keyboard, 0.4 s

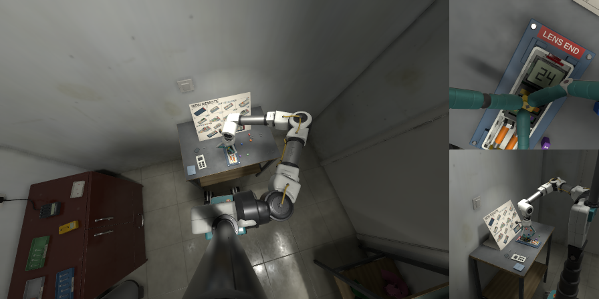R 23 1041 405, 0 100 0, 98 0 20, 8, tips 0 -8 166, 10 5 167, -10 5 167. Base. Camera 1072, 0 93 36, 100 0 0

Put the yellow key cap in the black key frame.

> f2 e1 x4
